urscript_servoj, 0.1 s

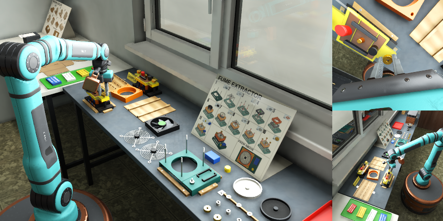R joints -53 -5 116 0 69 166, 376 416 97, 0 0 -100, 92 -40 0, 25. Base. Camera 180 -1197 894, 27 83 -49, 95 -32 -2
servoj([-0.9245, -0.0905, 2.0270, -0.0045, 1.2017, 2.9059])
rq_move(197)
set_base([0.000, 0.000, 0.0000])

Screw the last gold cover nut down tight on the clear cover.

servoj([-0.9248, -0.0900, 2.0252, -0.0039, 1.2039, 2.7575])
rq_move(162)
set_base([0.000, 0.000, 0.0003])
